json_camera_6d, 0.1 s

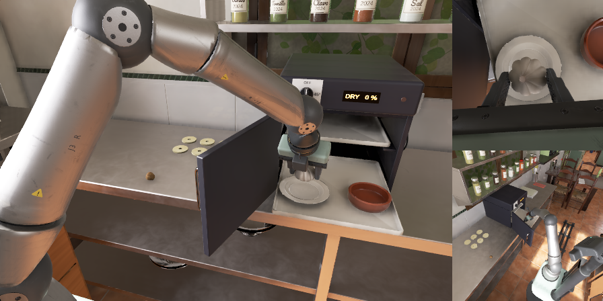R 204 55 738, 24 56 79, 89 19 -40, 54. Base. Camera 570, -2 -89 -46
{"arm": {"position": [0.204, 0.055, 0.738], "rotation": [0.376, -0.807, 0.456, 0.895, 0.189, -0.405], "gripper": 0.054}, "base": [0.000, 0.000, 0.000]}

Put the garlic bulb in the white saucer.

{"arm": {"position": [0.207, 0.067, 0.751], "rotation": [0.376, -0.806, 0.456, 0.895, 0.189, -0.404], "gripper": 0.044}, "base": [0.000, 0.000, 0.000]}
